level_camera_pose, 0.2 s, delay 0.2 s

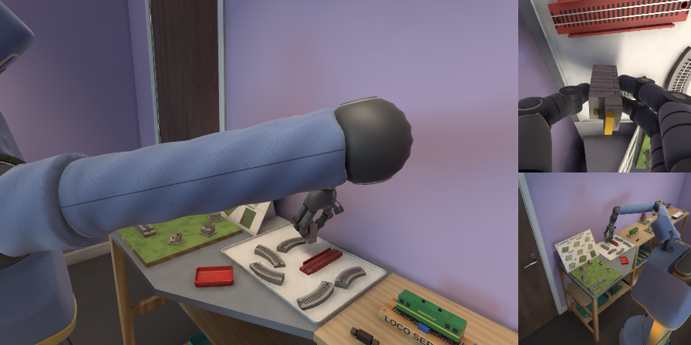R 182 480 940, -15 95 27, -85 1 -53, 28, tips 0 -26 176, 15 24 178, -15 25 178. Camera 566, 1 29 96, 100 -2 0
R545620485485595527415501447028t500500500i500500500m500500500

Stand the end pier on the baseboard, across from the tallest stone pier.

R525607489494595530416511448012t500531486i500475490m500476491
